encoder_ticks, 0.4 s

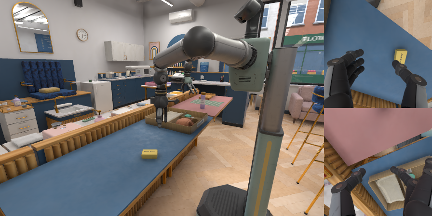R joints 115 43 -124 101 -70 15 -12, 540 -272 185, 1 1 -100, -93 38 0, 59, tips 0 -39 145, 23 102 129, 0 37 146, -23 103 129. L joints 116 77 -124 118 -80 0 64, 407 424 140, 0 2 -100, -41 91 2, 67, tips 0 44 145, 23 -41 147, 0 -41 146, -23 -41 147. Torso joints 820. Base. Camera 0 1100 437, 49 -83 -27, -86 -51 0
3360,2535,641,3201,1248,2215,1910,59,0,-39,145,23,102,129,0,37,146,-23,103,129,3365,2923,634,3395,1138,2043,2779,67,0,44,145,23,-41,147,0,-41,146,-23,-41,147,820,0,0,2048

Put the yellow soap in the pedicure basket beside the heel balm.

3361,2534,641,3200,1247,2216,1909,60,0,-40,145,23,103,129,0,38,146,-23,102,129,3367,3016,600,3251,1145,2019,2600,67,0,44,145,23,-42,146,0,-41,146,-23,-42,147,819,0,0,2048
